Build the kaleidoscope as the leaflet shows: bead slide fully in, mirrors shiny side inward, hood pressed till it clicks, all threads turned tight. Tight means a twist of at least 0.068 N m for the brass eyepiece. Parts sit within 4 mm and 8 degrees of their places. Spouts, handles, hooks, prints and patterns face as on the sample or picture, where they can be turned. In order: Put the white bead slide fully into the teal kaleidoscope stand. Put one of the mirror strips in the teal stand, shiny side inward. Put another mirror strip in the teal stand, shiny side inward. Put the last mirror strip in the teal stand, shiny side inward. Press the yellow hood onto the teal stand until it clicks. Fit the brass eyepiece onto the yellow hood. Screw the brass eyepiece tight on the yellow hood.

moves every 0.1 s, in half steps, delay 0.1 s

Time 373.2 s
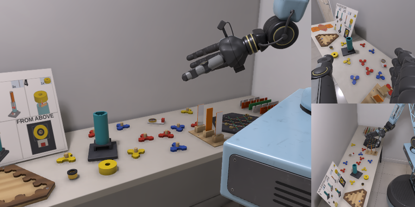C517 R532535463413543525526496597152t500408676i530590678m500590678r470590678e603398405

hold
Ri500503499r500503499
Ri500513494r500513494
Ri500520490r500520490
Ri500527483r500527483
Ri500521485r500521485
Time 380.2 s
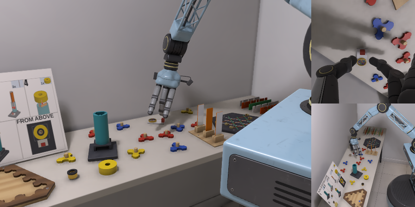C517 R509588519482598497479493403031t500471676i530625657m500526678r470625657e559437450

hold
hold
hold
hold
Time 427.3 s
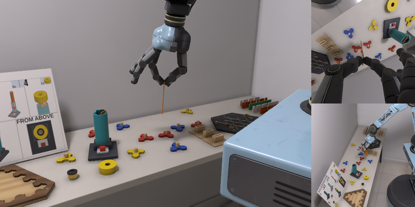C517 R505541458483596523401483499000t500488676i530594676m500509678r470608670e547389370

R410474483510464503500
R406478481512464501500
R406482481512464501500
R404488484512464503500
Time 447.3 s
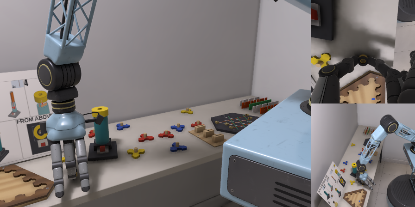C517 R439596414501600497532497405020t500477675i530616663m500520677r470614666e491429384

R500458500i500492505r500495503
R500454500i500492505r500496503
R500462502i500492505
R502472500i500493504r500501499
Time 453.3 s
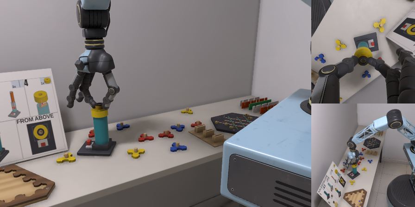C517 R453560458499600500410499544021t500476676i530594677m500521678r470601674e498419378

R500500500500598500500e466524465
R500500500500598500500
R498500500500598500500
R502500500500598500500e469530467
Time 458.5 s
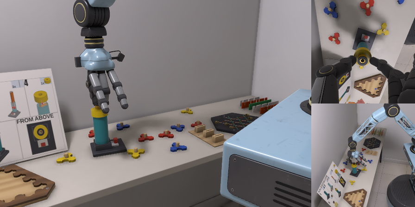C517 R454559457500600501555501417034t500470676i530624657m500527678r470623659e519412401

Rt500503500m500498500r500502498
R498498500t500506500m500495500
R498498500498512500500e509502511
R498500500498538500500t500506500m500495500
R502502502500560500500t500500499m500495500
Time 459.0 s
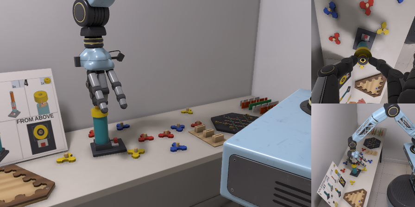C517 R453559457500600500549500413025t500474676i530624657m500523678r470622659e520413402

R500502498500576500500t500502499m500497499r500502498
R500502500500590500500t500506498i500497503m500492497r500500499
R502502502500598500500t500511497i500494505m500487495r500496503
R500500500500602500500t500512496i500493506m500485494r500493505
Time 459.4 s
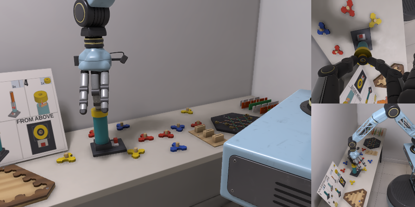C517 R453559458499600500501500400023t500475676i530624657m500522678r470621660e517413399

R500500500500602498500i500492506m500484494r500494505e466504463
R500500500500602498500i500492506m500485495r500496503
R500500500500602498500i500492506r500498501
R502500500500600500500i500492505e470510463
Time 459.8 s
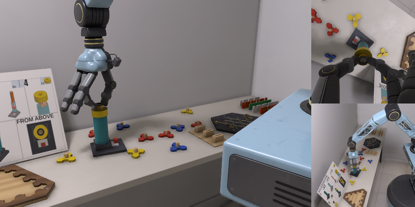C517 R453559458499600500433500426021t500477676i530615665m500521677r470611668e510414392

R500500500500598500500i500492505r500498501
R500500498500598500500t500510497i500492505r500495503
R500500500500598498500i500492505r500494503
R500500500500596498500i500492504r500495503e464516463
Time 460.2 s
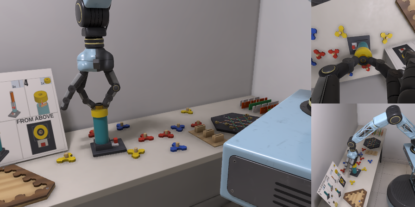C517 R453559458499600500400499500021t500477675i530604672m500522678r470606671e503416383

R500500500500596498500r500496502
R500500500500598500500i500496502r500495502
R500500500500598500500i500497501r500497502
R500500500500598500500r500496502e466522463
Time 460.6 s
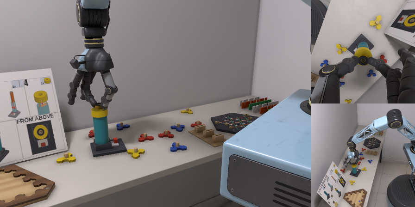C517 R453559458499600500425499566021t500477676i530597676m500521678r470599674e496420376

R500500500500598498500
R500500500500596498500r500499500
R500500500500596500500m500484494r500499500e469526467
R500500500500596500500
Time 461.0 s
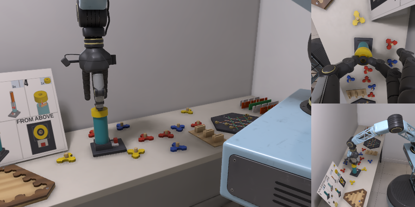C517 R453559457500600500478500598021t500477676i530595676m500521678r470597676e491424370

R500500500500594500500r500498501
R500500500500594500500e469532469
R500500500500594500500
R500500500500592500500
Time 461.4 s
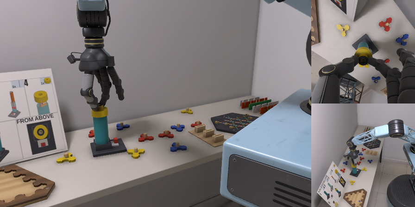C517 R453559457499600500546500589021t500477676i530595676m500521677r470595676e484430363

R500500500498592500500e471536475
R500500502498594500500
R500500500500592498500
R500498500500590498500t500508497m500487496e475536476
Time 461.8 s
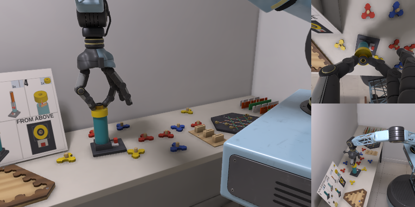C517 R453559458499600500595501531021t500477676i530595676m500521677r470595677e477439356

R500500500500588500500t500503499m500495499
R500500500500588500500t500499500m500500499e478536480
R502498500500544500500m500500499
R500500500500472500500t500499500
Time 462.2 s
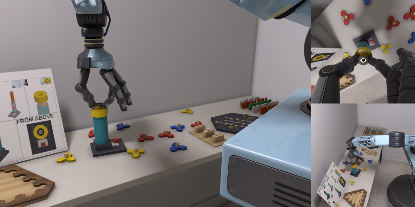C517 R453559457499600500595501469024t500475676i530595676m500523678r470595677e473445352

R502498502500424500500m500501500e518470518
R500498502500410502500t500497500m500502500
R500500500500410500500t500496499m500504500
R502498500500410500500e524468522
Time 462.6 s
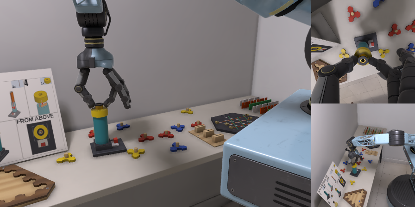C517 R453559458499600500599501513027t500474676i530595676m500524677r470595677e476440355

R500498500500408500500t500497500i500507497r500507496
R500500498500406500500i500516491r500517491
R500500500500406502500i500517491r500522486e527466525
R502500500500406502500i500516490
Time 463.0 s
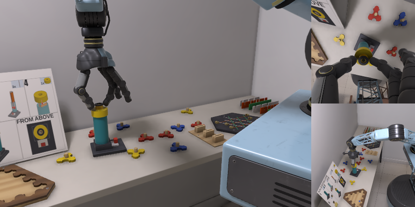C517 R453559457500600500563500578033t500470676i530605671m500527677r470607671e483431362

R500500500500408500500i500514490m500500501r500512490
R500498500500406500500i500511491r500509493
R500498500500404500500e529474529
R500500500500404502500
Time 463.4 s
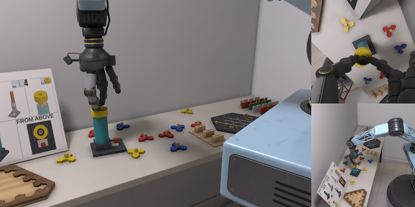C517 R453559457500600500498500600034t500470676i530622659m500527678r470623658e489425369

R502500500500404502500
R502498502500402500500i500501499e531478531
R500498500500402500500
R498500498500402500500
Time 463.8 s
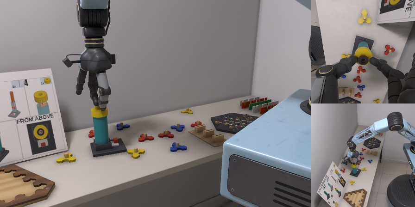C517 R453559458500600500432500574034t500470676i530624657m500527678r470624657e496420376

R502500500500404502500e529482531
R502500502500404502500
R500500500500402500500
R500498502500402500500
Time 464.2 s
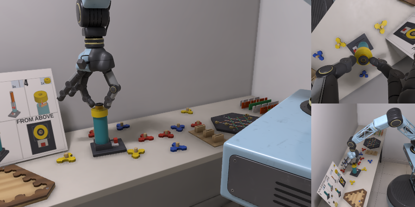C517 R453559457499600500401499511034t500470676i530625657m500527678r470624657e503416383

R502498500500404500500r500500499
R500500500500404500500e527490529
R500500500500402502500r500501499
R500500500500398502500
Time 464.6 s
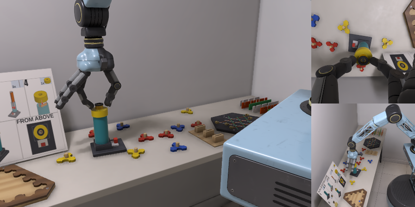C517 R453559458500600500418500442034t500470676i530625657m500527678r470624657e509414390

R502500500500398500500e528494533
R500500500500398500500
R498500500500398500500
R502498502500398500500e528498533
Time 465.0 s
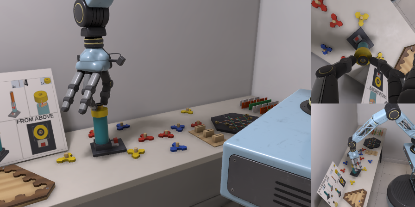C517 R453559457500600500480500402034t500470676i530625657m500527678r470625656e515413397

R500498500500398500500
R500500498500400502500
R500500500498432502500
R502500502498472500500
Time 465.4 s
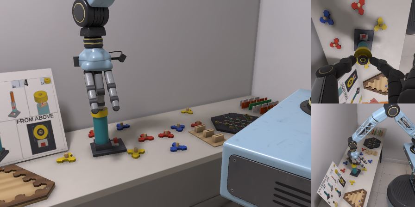C517 R453559457500600501545501410034t500470676i530625657m500527678r470625657e520412403

R498500500500496500500
hold
Rt500501500m500498500
Rt500505500m500495500
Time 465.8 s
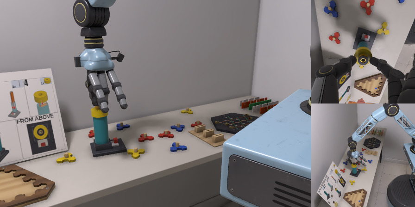C517 R453559458499600500555501417034t500470676i530625657m500527678r470625657e521413404

R500500498m500494500
Rt500505500m500494500
Rt500505500m500494500
Rt500501500m500497499
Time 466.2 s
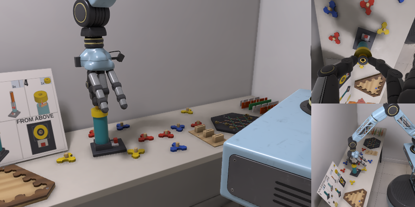C517 R453559457499600500555501416025t500474676i530625657m500522679r470625657e521413404

Rt500505498i500497503m500491496r500496503
Rt500509497i500493506m500485494r500493506
R500500500500502500500t500511496i500493506m500484494r500493506
R500500500500524500500i500492506m500483494r500492506e502500504
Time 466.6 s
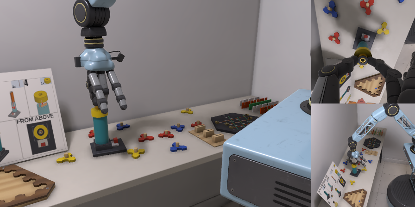C517 R453559457499600500555501416022t500476676i530620661m500520678r470620661e521413404

R500500500500552500500i500492506r500492506
R500500500500568500500i500492506r500492505
R500500500500582500500i500492505r500492505
R500500500500594500500i500492505r500492505
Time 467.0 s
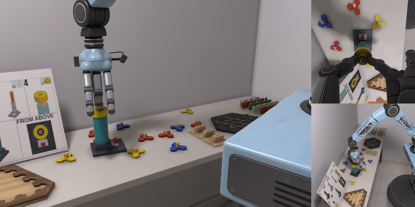C517 R453559457499600500519500402021t500476676i530611668m500520678r470610667e520413403

R500500500500602498500i500492505r500492505
R500500500500604498500i500492505r500492505e466504463
R502500500500602500500i500493503m500484494r500491504
R502500500500602500500
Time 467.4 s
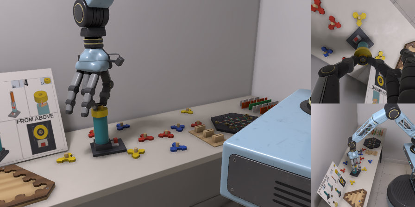C517 R453559457499600500447500415021t500476676i530601674m500520678r470601673e514413396

R502502500500602500500i500497501r500495502e466510463
R500502500500602498500i500497501
R502500500500600498500
R502500500500598500500
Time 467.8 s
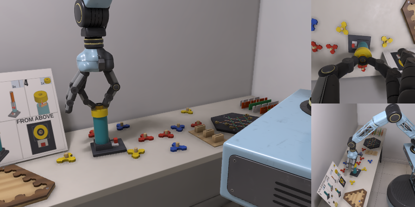C517 R453560458499600500401499483021t500476676i530596676m500520678r470595676e506415387

R502500500500598500500e468512465
R502500500500598498500
R500500498500598498500
R500500498500598500500
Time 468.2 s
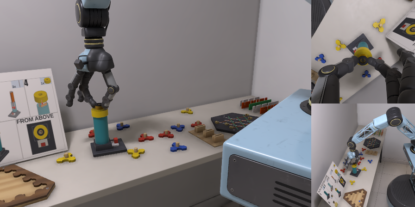C517 R453560458500600500411500545021t500476676i530595676m500520678r470594676e501417381

R500500500500598500500e468520465
R500500500498596500500
R500500498500596500500
R500500498500598500500e464526463
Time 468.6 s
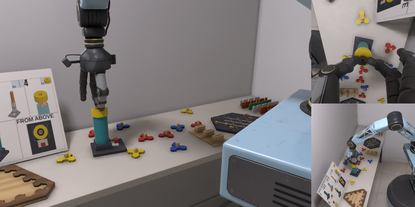C517 R453559458499600500462500593021t500476676i530595676m500520678r470594676e495421375

R500500498500598498500
R498500498498598498500
R500500500500596500500
R500500502500594500500e469532467
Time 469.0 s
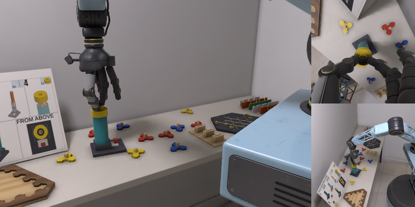C517 R453560457499600500541500591021t500476676i530595676m500520678r470594676e487427366

R500500500500594500500
R500500500500594500500
R500500500500594500500e471534473
R498500502498592498500
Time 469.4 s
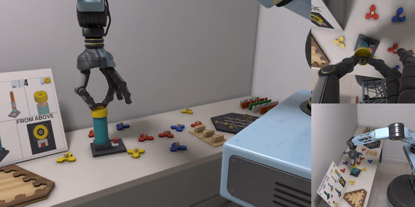C517 R453560457499600500590501544021t500476676i530595676m500520678r470594676e481434359

R498500502498592500500m500485495
R500500502500592500500t500504499m500493498e473536475
R502500500500590500500t500499500m500499500
R500500500500556498500m500501500
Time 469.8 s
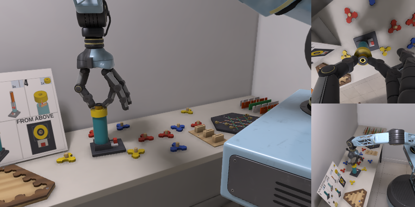C517 R453559457499600500599501486022t500475676i530595676m500521678r470594676e476440355

R502500502500488500500t500499500
R502500502500432500500m500501500e516476516
R502498500500410500500t500498500m500502500
R500498498500406500500t500496500m500504500
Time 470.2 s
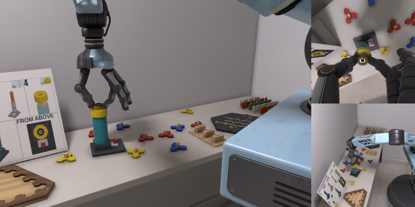C517 R453559458499600500600501501026t500473676i530595676m500522678r470594676e476440355

R500500498500406502500t500496499e526466523
R502500502500406502500i500504498m500503500r500504498
R500500500500406500500t500499500i500515492r500515492
R500498500500406500500i500517491r500517491
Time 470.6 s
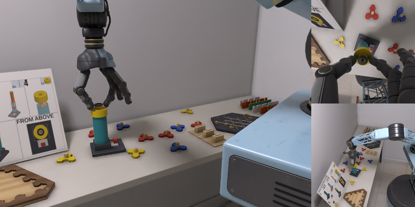C517 R453560457499600500570500571034t500470675i530600673m500527678r470600674e483431362

R500498500500406500500i500520487r500520488e529470527
R500498500500404502500t500501500i500515489r500516489
R500500500500404502500i500511492r500511491
R502498500500404502500i500506495e529474529
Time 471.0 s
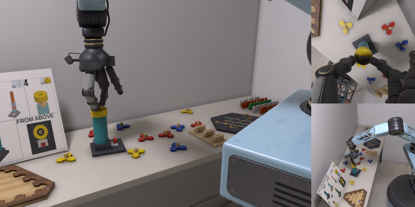C517 R453559457499600500516500599034t500470676i530620661m500527678r470621661e488426367

R502500500500402500500r500503497
R500500498502402500500i500501499r500503497
R500500500500404500500i500501499
R500498500500404500500
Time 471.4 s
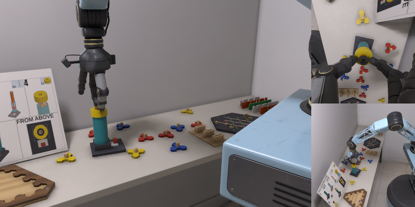C517 R453559457500600500440500580033t500470676i530624657m500527678r470620661e496420376

R500500500500402502500r500503497e529484531
R500498500500402502500
R502500500500402500500r500503497
R500498502500404500500r500503497
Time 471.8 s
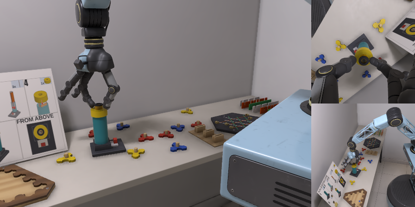C517 R453559457499600500404499528033t500470676i530624657m500527678r470618662e501417381

R500500502500404500500r500506494
R500500500500400500500
R500500500500398500500e527490531
R502500500500398502500
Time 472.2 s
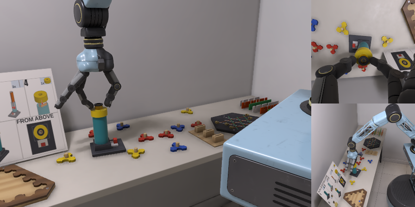C517 R453559458500600500414500449033t500470676i530624657m500527678r470619662e509414390

R500500500500398502500
R502500500500398500500e529496533
R500498500500398500500
R500498500500398500500
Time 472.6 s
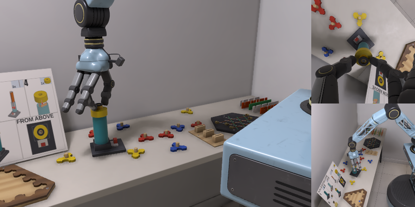C517 R453560457500600501473500404033t500470676i530624657m500527678r470619662e516413398

R500498502500398500500e528500533
R500500500500398500500
R500500498498404500500
R502500500498436500500
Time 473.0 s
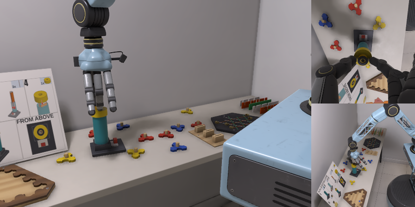C517 R453559457500600501538501407033t500470676i530624657m500527678r470619662e520413403

R500500502
hold
hold
R500500500t500501500m500498499
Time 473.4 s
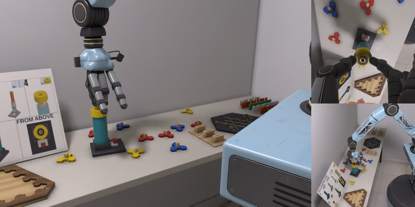C517 R453559457500600500555500417033t500470676i530624657m500527678r470619662e523413406

R498500500500506500500t500504500m500494499
R498502498500540500500m500495500e484498480
R500502500500580500500t500504500m500496500
R500502498500598500500t500504500m500501500
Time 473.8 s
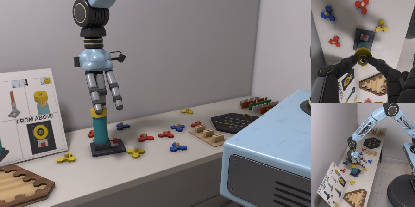C517 R453560457499600500529500404026t500473676i530624657m500523678r470619662e520413403

R500500500500602500500t500501500m500497499
R500500500500600500500t500505498i500496504m500490497r500503497
R500500500500600498500t500508497i500493506m500484495r500499501e466504461
R500500502500600498500t500510496i500493506m500484494r500496503
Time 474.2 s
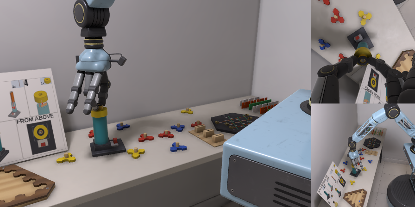C517 R453560457499600500456499410023t500475675i530621660m500521678r470617664e514413396

R500500500500600498500t500510497i500492506m500484494r500494504
R502500500500600500500i500492506r500494504
R502500500502602500500i500492506r500492505e468508463
R500500500500602498500i500492505r500492505
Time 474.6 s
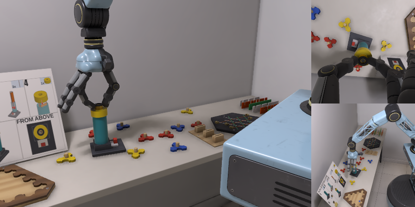C517 R453560457499600500411499455022t500476675i530613666m500521678r470611668e510414391

R500500500500600498500i500492505r500492505
R500500502500600500500i500492505r500493504e466512463
R502500500500600500500i500492504
R502500500500600498500
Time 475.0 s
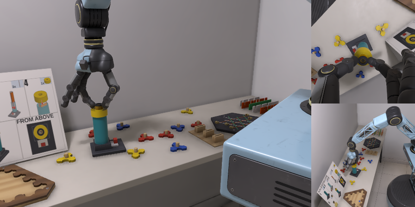C517 R453560457499600500407499537022t500476675i530602673m500521677r470601674e501417381

R502500500500600498500r500497501
R500500500500596500500i500496502e468520463
R500500500500578500500i500496502r500497501
R500500500500562500500r500496501
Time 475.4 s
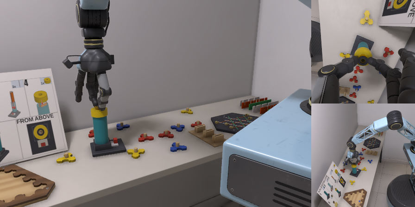C517 R453560458499600500451499587022t500476675i530596676m500521677r470597675e495421374

R502500500500556500500
R500498498500556500500
R500500498500556498500
R500500500500556498500e478518478
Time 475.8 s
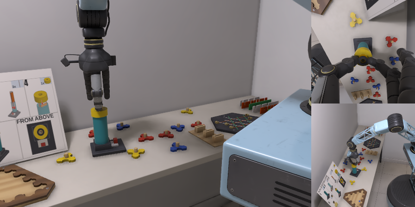C517 R453560457499600501485499599022t500476675i530595676m500521677r470594676e492423372

R500500500500554500500
R500498500500554500500
R500500500498556500500e480518480
R500500500498556500500
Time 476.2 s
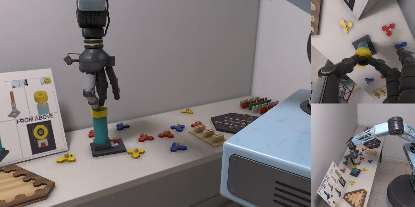C517 R453560458500600500531500595022t500476675i530595676m500521677r470594676e487427366

R500498500500556500500
R500500500500556500500
R500500500500556500500
R500498500500556500500e482522478
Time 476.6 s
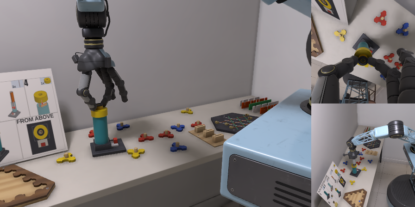C517 R453560458499600500567500574022t500476675i530595676m500521677r470594676e484431363

R500500498500554500500
R500500500500554500500
R500498500500556500500
R500500500500556500500
